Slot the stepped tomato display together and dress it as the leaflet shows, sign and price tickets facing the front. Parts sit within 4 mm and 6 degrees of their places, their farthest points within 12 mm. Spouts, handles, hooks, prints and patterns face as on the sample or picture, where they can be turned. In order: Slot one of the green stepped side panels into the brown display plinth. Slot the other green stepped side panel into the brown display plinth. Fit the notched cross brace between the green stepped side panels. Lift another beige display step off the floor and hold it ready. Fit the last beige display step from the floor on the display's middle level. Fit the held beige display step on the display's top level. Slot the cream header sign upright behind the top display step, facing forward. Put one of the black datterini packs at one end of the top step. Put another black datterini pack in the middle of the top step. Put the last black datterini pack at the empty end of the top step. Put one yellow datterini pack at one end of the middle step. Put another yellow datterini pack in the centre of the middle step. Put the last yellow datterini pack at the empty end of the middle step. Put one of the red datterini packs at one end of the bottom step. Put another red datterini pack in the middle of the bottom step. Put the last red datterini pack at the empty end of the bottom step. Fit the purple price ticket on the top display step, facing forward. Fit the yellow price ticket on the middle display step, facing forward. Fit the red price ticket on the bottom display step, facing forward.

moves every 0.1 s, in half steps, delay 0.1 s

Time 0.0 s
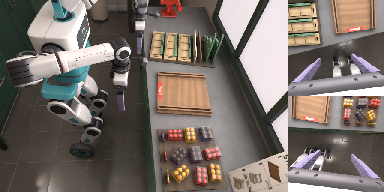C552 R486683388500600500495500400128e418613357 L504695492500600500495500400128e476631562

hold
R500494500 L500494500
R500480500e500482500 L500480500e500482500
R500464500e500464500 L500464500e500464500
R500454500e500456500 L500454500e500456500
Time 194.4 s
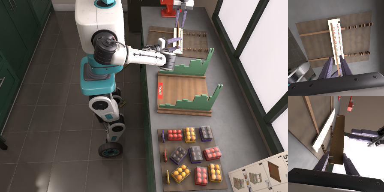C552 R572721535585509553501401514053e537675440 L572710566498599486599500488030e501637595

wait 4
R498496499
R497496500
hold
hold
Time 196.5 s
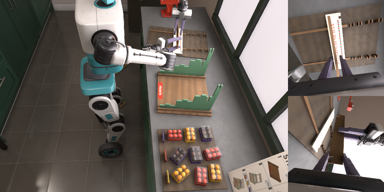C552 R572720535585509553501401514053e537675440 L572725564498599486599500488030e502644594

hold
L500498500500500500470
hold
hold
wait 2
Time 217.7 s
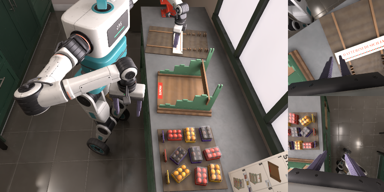C552 R492688370500600500401500511076e423629343 L564731541501600499524501597025e513650599

L483528550502482502500
L491516529
L495506513502498500500
hold
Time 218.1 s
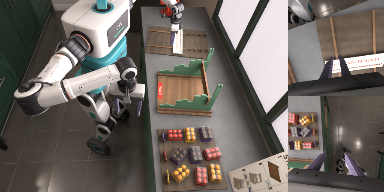C552 R492688370500600500401500511076e423629343 L560736551500600500512500599025e507652601

L500500500
hold
hold
L500508500
L500516500
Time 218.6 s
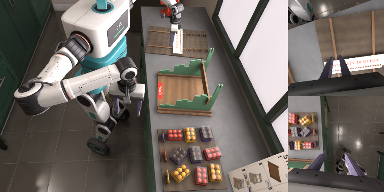C552 R492688370500600500401500511076e423629343 L560736551500600500511500599025e507651601

L500524500
L500532500
L500532502
L500526502
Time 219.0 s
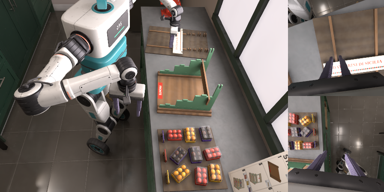C552 R492688370500600500401500511076e423629343 L560742551500600501511500599025e509651600

L500516500
L500510498
L500504500
hold
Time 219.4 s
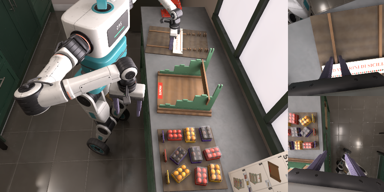C552 R492688370500600500401500511076e423629343 L560746551500600500512500599025e511651600

L500500500498500500475
hold
hold
hold
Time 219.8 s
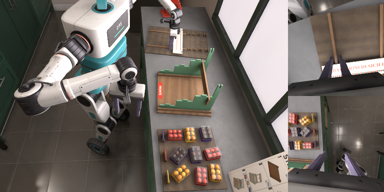C552 R492688370500600500401500511076e423629343 L560746551500600500512500599020e510651600

hold
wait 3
L502500498
L503500492
L506500485
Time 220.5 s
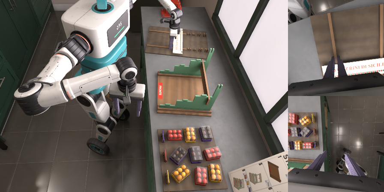C552 R492688370500600500401500511076e423629343 L560746551500600500511500599011e511651600

L506500479
L507500471
L508500465500502500500
L510500461
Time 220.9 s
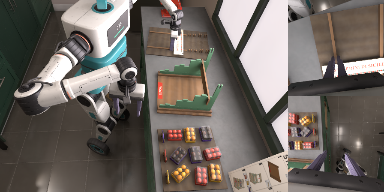C552 R492688370500600500401500511076e423629343 L562746546500600500511500599011e517649597

L510500463
L510500463
L510500463
L510500465
